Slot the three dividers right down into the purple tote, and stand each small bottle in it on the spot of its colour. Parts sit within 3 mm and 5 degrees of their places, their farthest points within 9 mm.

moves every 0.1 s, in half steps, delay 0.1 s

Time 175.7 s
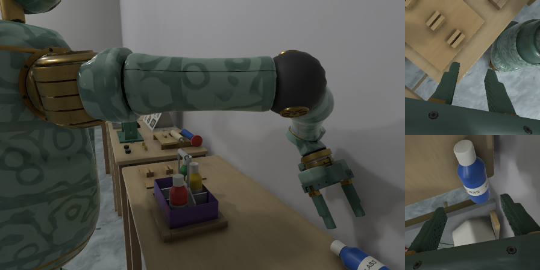C515 R582584367530579447592490538076e532506342 L425550496532591475438500421036e337496496

R513528491498496500500
R503516497
R500504498
hold
hold
R503516495
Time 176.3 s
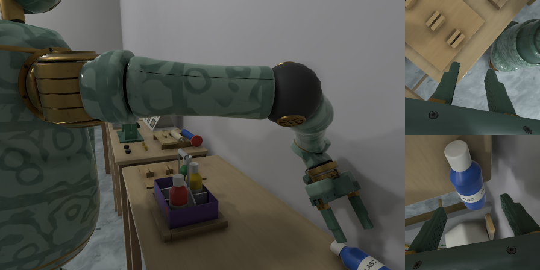C515 R584588365531579447591490539076e532508343 L425550496532591475438500421036e337496496

R507534489
R508546485
R508550485
R507546487
R507542489
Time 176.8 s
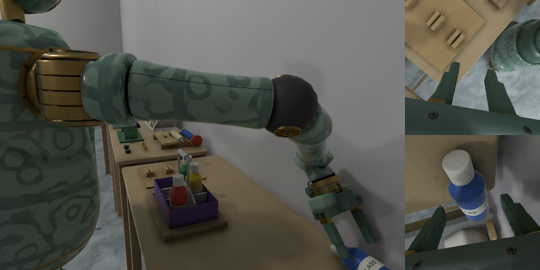C515 R586598362531579447592490539076e531515345 L425550496532591475438500421036e337496496

R504534493
R501528494
R501516496
hold
hold
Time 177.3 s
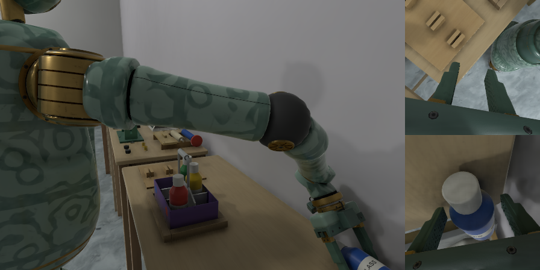C515 R587606361531579447592490539076e531519347 L425550496532591475438500421036e337496496

R500498500500500500473
hold
hold
hold
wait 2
R498480500502500500500
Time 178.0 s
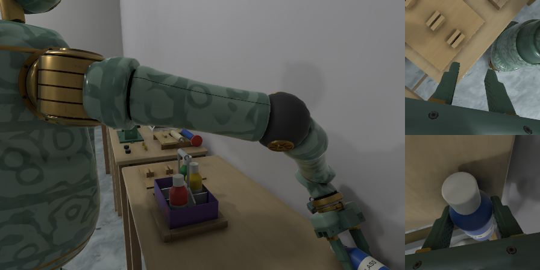C515 R587605361531579447592490539050e531519347 L425550496532591475438500421036e337496496

R496462501504500501500
R490458508515500506500
R480464514526500511500
R475468518532500512500
R472470522533500515497
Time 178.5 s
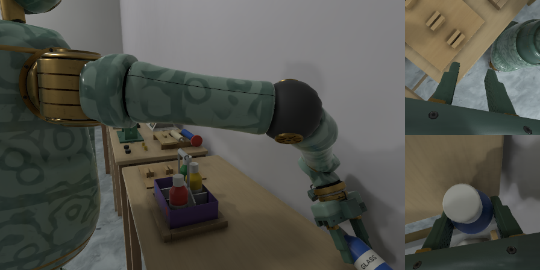C515 R584597364526589462592489537050e531512335 L425550496532591474438500421036e337496496

R469468523535500515500
R471468524533500515500
R472472522533500515500
R472474522535502515500
R472482522535502515500
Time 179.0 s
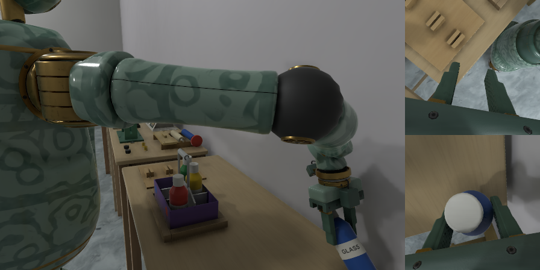C515 R577591369514598489593491534050e528510321 L425550496532591474438500421036e337496496

R471480524535500515500
R471480524535500515500
R469480523533500515500
R472482522533500515500
R472484522535500515500
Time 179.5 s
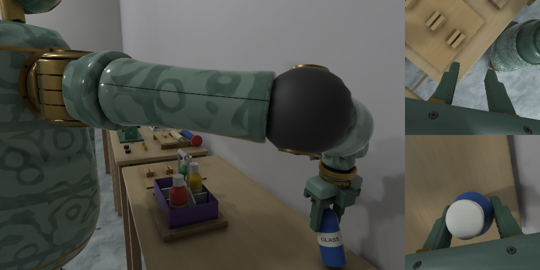C515 R569586376499597525595493531050e524510311 L425550496532591474438500421036e337496496

R472488522535500515500
R472488522535500515500
R472490522535500515500
R469494523535500515500
R470496521535500515500
